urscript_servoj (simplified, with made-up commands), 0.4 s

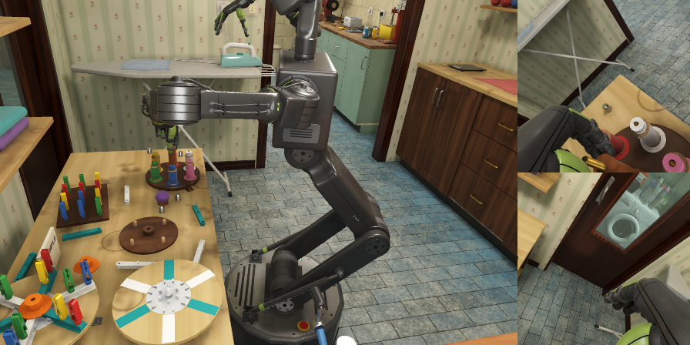R joints 45 110 4 114 113 -93 24, 287 -399 1208, 0 0 -100, 100 0 0, 96, tips 15 -12 123, 21 106 124, 4 106 125, -13 107 122, -28 104 102. L joints 101 36 -113 104 114 -39 -30, 432 39 893, 0 1 -100, -8 100 1, 20, tips 15 -29 124, 23 -63 125, 6 -64 125, -10 -43 56, -22 -42 51. Torso joints 372. Base. Camera 106 1141 1437, 2 -87 -49, -100 -6 5
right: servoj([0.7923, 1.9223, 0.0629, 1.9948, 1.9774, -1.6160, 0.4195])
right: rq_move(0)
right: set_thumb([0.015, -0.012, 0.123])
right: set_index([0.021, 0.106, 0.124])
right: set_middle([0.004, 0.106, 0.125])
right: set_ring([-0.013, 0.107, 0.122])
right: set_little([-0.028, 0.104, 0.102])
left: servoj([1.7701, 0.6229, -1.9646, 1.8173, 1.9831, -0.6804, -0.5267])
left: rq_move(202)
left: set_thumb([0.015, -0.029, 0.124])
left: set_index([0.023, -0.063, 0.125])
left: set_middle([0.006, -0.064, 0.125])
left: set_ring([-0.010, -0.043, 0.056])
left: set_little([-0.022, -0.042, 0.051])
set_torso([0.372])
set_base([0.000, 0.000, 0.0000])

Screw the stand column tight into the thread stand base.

right: servoj([0.7911, 1.9342, 0.0552, 1.9923, 1.9848, -1.6054, 0.4129])
left: servoj([1.5567, 0.4542, -1.6791, 1.4404, 2.2124, -1.3033, -1.3974])
left: rq_move(242)
left: set_thumb([0.014, -0.043, 0.120])
left: set_index([0.022, -0.057, 0.123])
left: set_middle([0.006, -0.057, 0.122])
left: set_little([-0.021, -0.041, 0.052])
set_torso([0.371])
set_base([0.000, 0.000, 0.0001])
